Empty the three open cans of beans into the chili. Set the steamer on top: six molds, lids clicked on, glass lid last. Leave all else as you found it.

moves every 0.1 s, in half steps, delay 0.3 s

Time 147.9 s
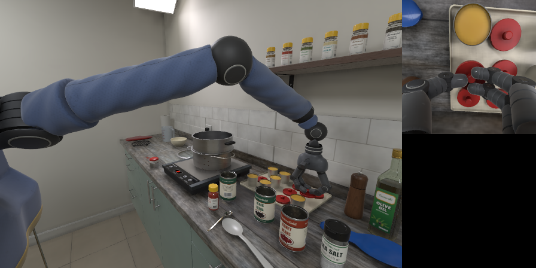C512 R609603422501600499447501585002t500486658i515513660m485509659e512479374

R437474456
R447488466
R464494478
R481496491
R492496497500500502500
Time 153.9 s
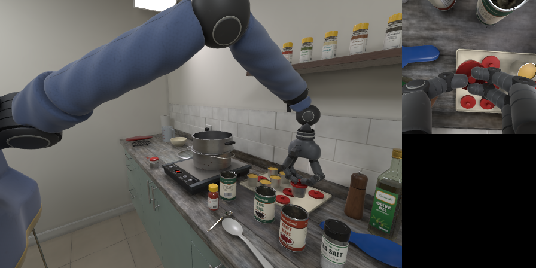C512 R592587411500600500447500585001t500487657i515513660m485508659e503462351

R431492519500478500500
R422484528500472500500e489486487
R418472538500468500500
R425458547500466500500
R436442555500466502500
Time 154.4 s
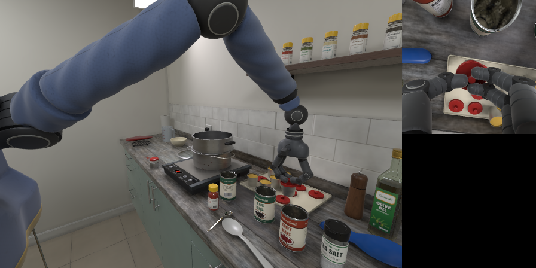C512 R580587414500600500436500577001t500487657i515513660m485508659e501458347

R446430560500466502500
R452422564500466502500
R454418565500466502500
R454418565500466502500
R455420567502466500500
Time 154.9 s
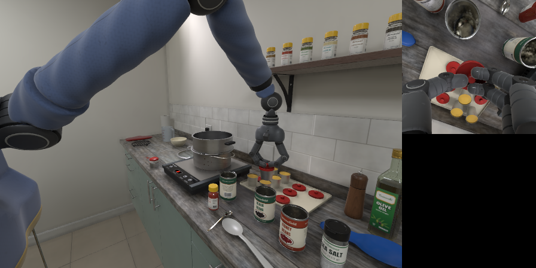C512 R564574427501600500416501554001t500487657i515513660m485508659e495447347

R455420567502466500500
R454422565500466502500
R455426567500466502500
R451440572500466500500
R445452576500466500500
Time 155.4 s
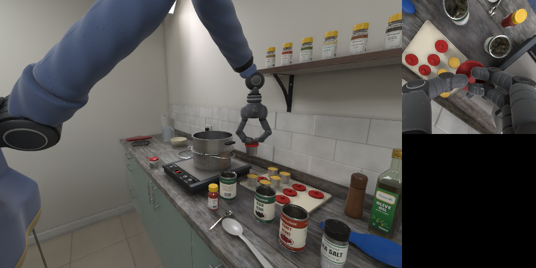C512 R552553445501600500403501525001t500487657i515513660m485508659e488433356

R442468580500468502500
R440480584502468502500
R438492587502466500500
R436496587502466500500
R434496589500466500500
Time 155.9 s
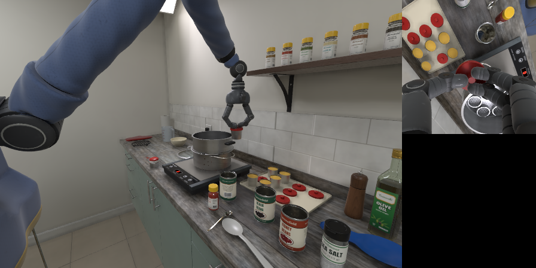C512 R539541465500600499400500494001t500487657i515513660m485508659e482424369

R436496589500466500500
R436496587502466500500
R436496587502466502500
R436496585502466502500
R438496585502468500500
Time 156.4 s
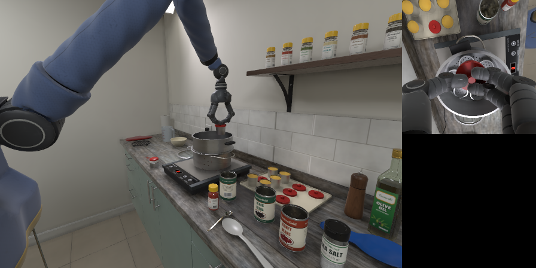C512 R522541489501600499407500463001t500487657i515513660m485508659e479421386

R443496574502472500500
R452494562502476502500
R467494542502482502500
R480494525502488500500
R489496509
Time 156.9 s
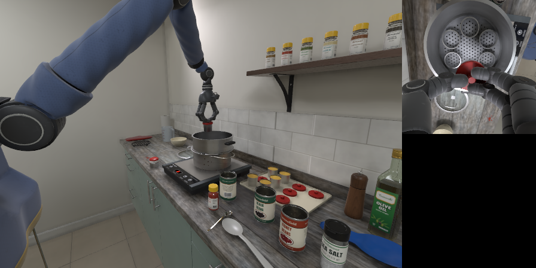C512 R508541510501600499420500440001t500487657i515513660m485508659e475420404

R496496500
hold
hold
hold
hold
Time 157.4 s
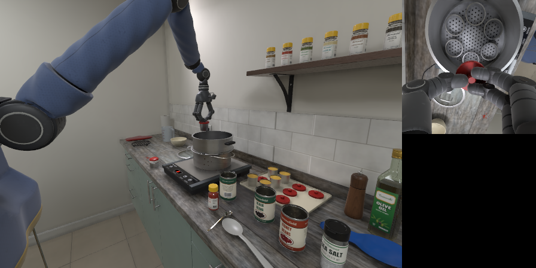C512 R503541517500600500426500432001t500487657i515513660m485508659e473420410

R500494494
R499494492
hold
hold
hold
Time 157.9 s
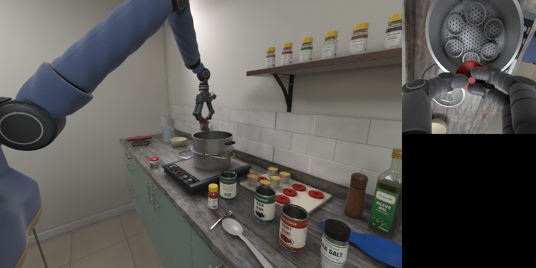C512 R503541517500600500426500432001t500487657i515513660m485508659e473420410

hold
hold
R500494496
hold
hold
